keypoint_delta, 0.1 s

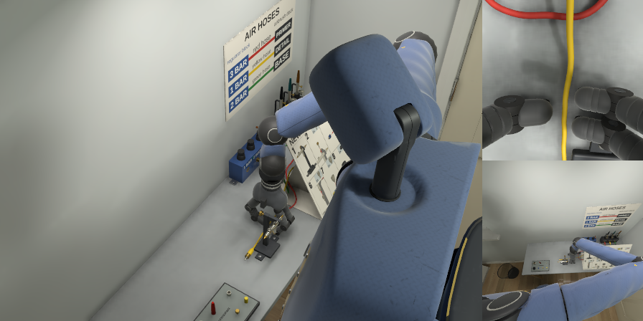R 78 1388 1188, -3 100 -3, 85 1 -52, 18, tips 0 -21 159, 15 20 159, -15 20 160. Base. Camera 1391, 0 68 73, 100 1 0

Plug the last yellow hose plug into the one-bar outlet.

R500500500504500498496500503t500501500i500499501m500499500 B500500500
